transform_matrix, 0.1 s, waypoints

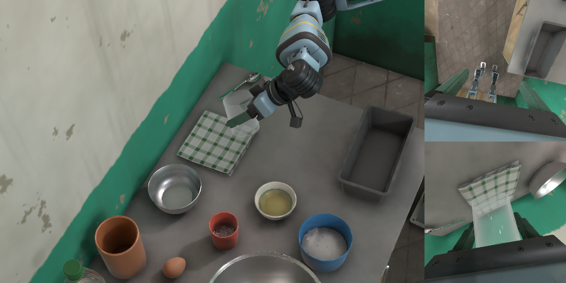R 568 -587 104, 28 -69 -67, 95 8 31, 76. L 431 -33 279, 0 0 -100, 0 -100 0, 110. Camera 1504 -47 1501, -48 -33 -81, -46 88 -8
right matrix: 0.160 0.947 0.278 0.568 0.724 0.079 -0.685 -0.587 -0.671 0.310 -0.673 0.104; gripper: 0.076
left matrix: 1.000 0.001 0.000 0.431 0.001 -1.000 0.001 -0.033 0.000 -0.001 -1.000 0.279; gripper: 0.110

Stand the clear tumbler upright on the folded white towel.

right matrix: -0.015 0.941 0.338 0.582 0.626 0.273 -0.731 -0.603 -0.780 0.201 -0.593 0.105; gripper: 0.066
